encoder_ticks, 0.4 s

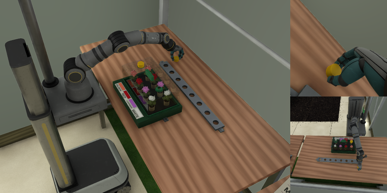R joints 13 56 30 66 -50 28 33, 691 53 38, 4 0 -100, 100 1 4, 29, tips 13 15 105, 18 57 106, 4 56 106. Torso joints 533. Base. Camera -103 -1146 1116, 31 64 -70, 90 -44 -1
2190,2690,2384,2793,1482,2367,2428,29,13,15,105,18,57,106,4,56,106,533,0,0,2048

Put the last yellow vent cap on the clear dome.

2416,2483,2486,3056,1551,2326,2339,14,14,26,103,17,51,104,4,52,104,533,0,0,2048
